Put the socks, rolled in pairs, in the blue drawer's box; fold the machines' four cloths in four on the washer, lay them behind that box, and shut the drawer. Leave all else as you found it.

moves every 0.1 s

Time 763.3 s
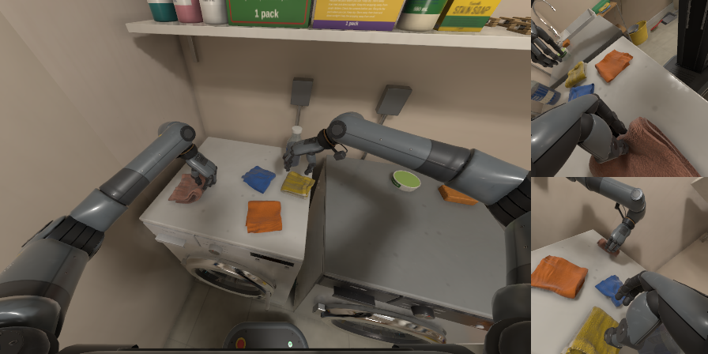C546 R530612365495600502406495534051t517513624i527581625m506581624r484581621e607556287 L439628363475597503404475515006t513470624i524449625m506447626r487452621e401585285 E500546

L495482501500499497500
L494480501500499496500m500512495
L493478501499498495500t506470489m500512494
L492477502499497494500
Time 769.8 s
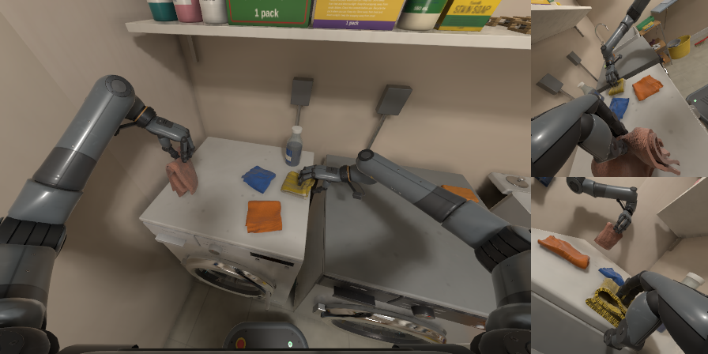C546 R544638367459590515416456531055t517511624i527582625m506583624r484583621e610578275 L432593361500600500401500488005t512470624i524450625m506446627r487452622e392577281 E500546

hold
hold
hold
R500501500
R500503500
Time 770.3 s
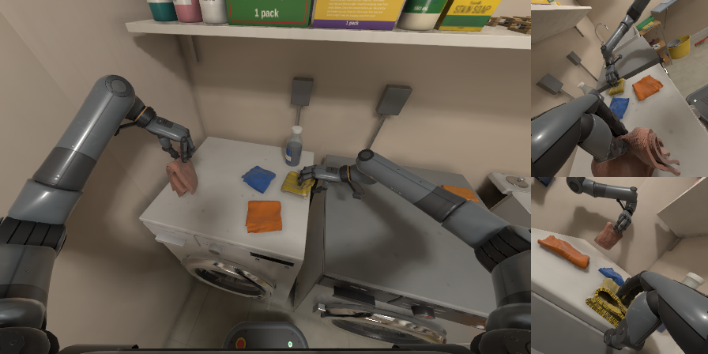C546 R544638367459590515416456531055t517511624i527582625m506583624r484583621e610579275 L432593361500600500401500488005t512470624i524450625m506446627r487452622e392577281 E500546

R500504500500500501500
R500503499t500502500i500498500m500498500r500498500
R502502499501500502500t500505500m500499500r501494500
R503501499502500504500t500503500m500498500r500498500
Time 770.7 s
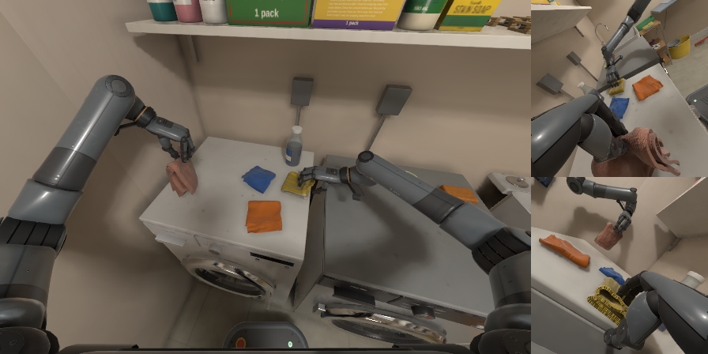C546 R544639366457589516416454530053t517513624i527582625m506582624r484581621e609580274 L432593361500600500401500488005t512470624i524450625m506446627r487452622e392577281 E500546

R504501499502500505500t500503500i500498500m500499500r500495500
R504501499502500505500t501509499i500494500m500497500r500496500
R504501499502500505500t500503500i500495500m500495500r500497500
R504500498501500505500i500498500m500499500r500497500
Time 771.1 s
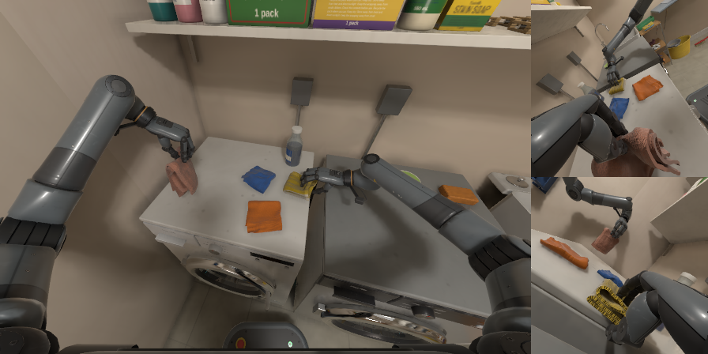C546 R546640366450585518420447529042t517520623i526578625m506579625r485576621e609584272 L432593361500600500401500488005t512470624i524450625m506446627r487452622e392577281 E500546

R504500499502500505500t500507499i500495499m500496499r500496500
R504501499502501505500t500501500i500497500m500496500r500498500
R502500499501500504500t500506499i500496500m500497500r500497500
Rt501513498i499492499m500495500r500497500
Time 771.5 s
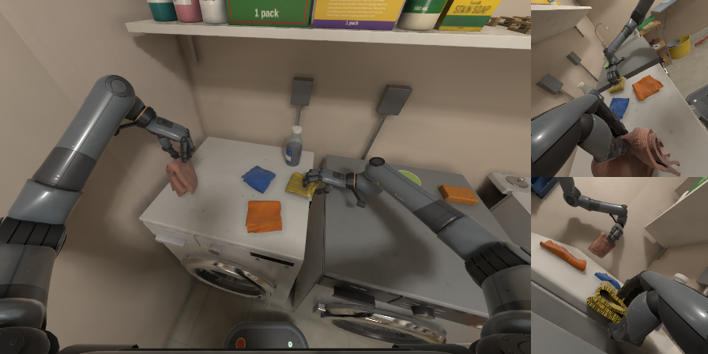C546 R547639365445581520424441528036t517522623i526574625m506576624r485574621e608586271 L432593361500600500401500488005t512470624i524450625m506446627r487452622e392577281 E500546

Rt501516497i499490498m500495499r500496500
Rt501509498i499493499r500496500
Rt500500501i500498500m500497500r500495500
Rt500497501r500495500
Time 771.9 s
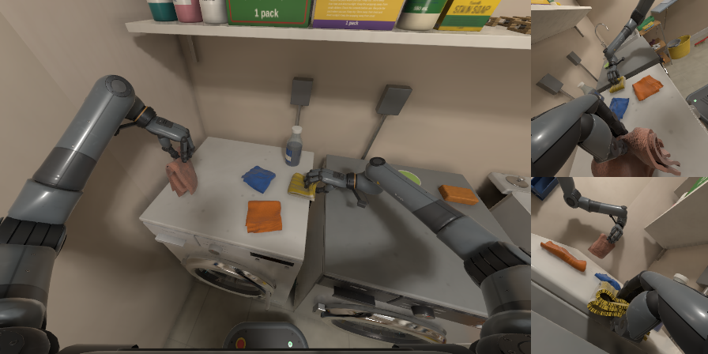C546 R547639365444581520424441528020t518533621i525567623m506571624r485570621e608587271 L432593361500600500401500488005t512470624i524450625m506446627r487452622e392577281 E500546

hold
Rt499497501r500497500
Ri500500501
R500501500t499498501i500501501
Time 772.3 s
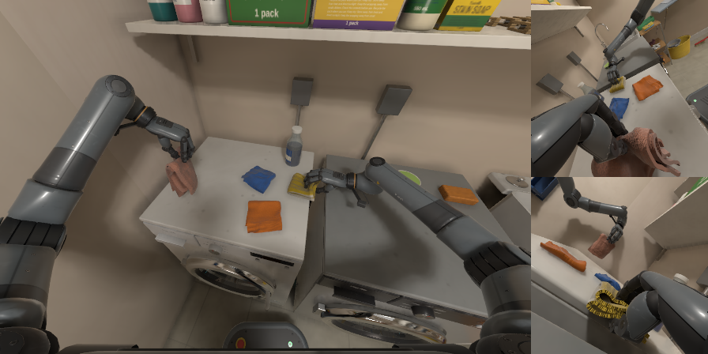C546 R547639365444581520424441528023t517529623i525567624m506570624r486566621e608587271 L432593361500600500401500488005t512470624i524450625m506446627r487452622e392577281 E500546

Rr500498500
Rt500499500m500499500
Rr500498500
hold
